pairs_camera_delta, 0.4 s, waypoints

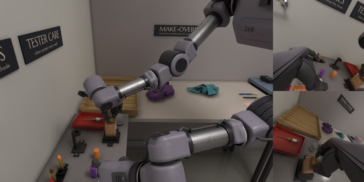R -121 121 805, -2 90 43, 42 -38 82, 23, tips 15 27 124, 22 66 125, 5 65 125, -12 43 56, -28 40 50. L -81 217 538, -23 18 96, 96 -10 25, 46, tips 15 -4 124, 24 -88 126, 5 -43 74, -11 -40 66, -27 -38 59. Base. Camera 574, 2 -90 -43

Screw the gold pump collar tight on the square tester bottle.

R: position x=-1 y=+0 z=+0 rotation rx=+0.2 ry=-11.2 rz=-5.4 grip=+3 thumb thumb_x=+0 thumb_y=-2 thumb_z=+0 index index_x=+0 index_y=+2 index_z=+0 middle middle_x=+0 middle_y=+1 middle_z=+0 ring ring_x=+0 ring_y=+0 ring_z=+0 little little_x=+0 little_y=+0 little_z=+0 | L: position x=+0 y=+0 z=+0 grip=+1 thumb thumb_x=+0 thumb_y=+0 thumb_z=+0 index index_x=+0 index_y=+0 index_z=+0 middle middle_x=+0 middle_y=+0 middle_z=-1 ring ring_x=+0 ring_y=+0 ring_z=+0 little little_x=+0 little_y=+0 little_z=+0 | base forward=+0 left=+0 turn_left=+0.0
